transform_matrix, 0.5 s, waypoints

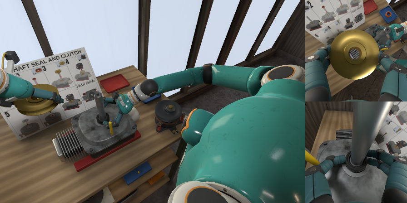R 503 111 137, 39 78 -48, 92 -36 16, 44, tips 0 -32 130, 12 26 130, -12 33 132. L 523 272 342, 35 -39 -85, -73 -68 1, 99, tips 0 56 146, 12 -59 147, -12 -61 147. Base. Camera 72 326 708, 44 -55 -71, -74 -67 7
right matrix: 0.055 0.918 0.393 0.503 0.506 -0.365 0.782 0.111 0.861 0.156 -0.485 0.137; gripper: 0.044; thumb: 0.000 -0.032 0.130; index: 0.012 0.026 0.130; middle: -0.012 0.033 0.132
left matrix: 0.581 -0.734 0.352 0.523 -0.620 -0.679 -0.393 0.272 0.528 0.010 -0.849 0.342; gripper: 0.099; thumb: 0.000 0.056 0.146; index: 0.012 -0.059 0.147; middle: -0.012 -0.061 0.147
base: 0.000 0.000 0.000

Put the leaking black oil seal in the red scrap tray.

right matrix: 0.072 0.913 0.401 0.511 0.509 -0.379 0.773 0.100 0.858 0.149 -0.492 0.301; gripper: 0.029; thumb: 0.000 -0.029 0.129; middle: -0.012 0.028 0.130
left matrix: 0.579 -0.734 0.354 0.522 -0.620 -0.679 -0.393 0.272 0.529 0.008 -0.849 0.345; gripper: 0.084; thumb: 0.000 0.007 0.137; index: 0.012 -0.015 0.144; middle: -0.012 -0.023 0.146
